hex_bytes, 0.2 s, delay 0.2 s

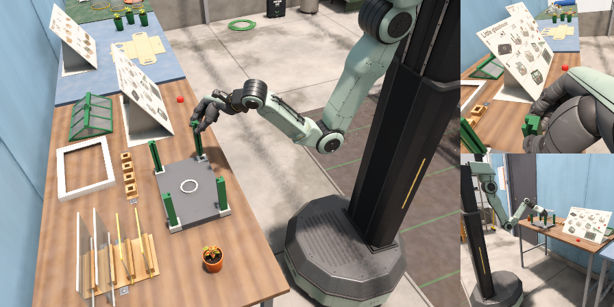R -156 684 903, -63 75 -19, -28 1 96, 16, tips 19 36 149, 31 71 151, 8 72 150, -13 52 67. Base. Camera 857, -4 67 74, 100 6 0

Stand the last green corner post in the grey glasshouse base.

7F1802818800800800FCE800800800800800800800800800800800800800800800
